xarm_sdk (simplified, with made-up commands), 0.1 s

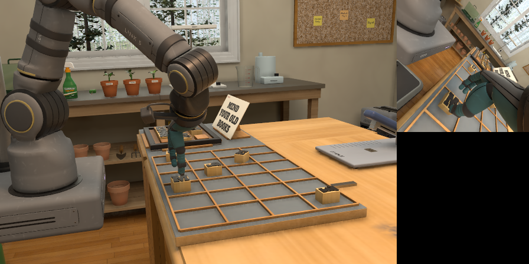R 333 -125 67, 0 1 -100, 0 100 1, 38, tips 13 14 105, 18 65 106, 4 64 105. Base. Camera 224 -803 297, 21 95 -23, 97 -23 -4
arm.set_servo_cartesian([333.0, -124.8, 66.9, 179.7, 0.1, -179.7])
arm.set_gripper_position(400)
arm.move_thumb(13.0, 14.1, 104.7)
arm.move_index(17.9, 64.9, 105.8)
arm.move_middle(3.8, 64.5, 105.3)
base.move(0.0, 0.0, 0.0)

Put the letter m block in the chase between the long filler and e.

arm.set_servo_cartesian([330.7, -129.4, 60.6, 180.0, -0.3, -178.7])
arm.set_gripper_position(399)
arm.move_thumb(13.1, 13.5, 104.7)
arm.move_index(17.9, 65.0, 105.8)
arm.move_middle(3.8, 63.8, 105.3)
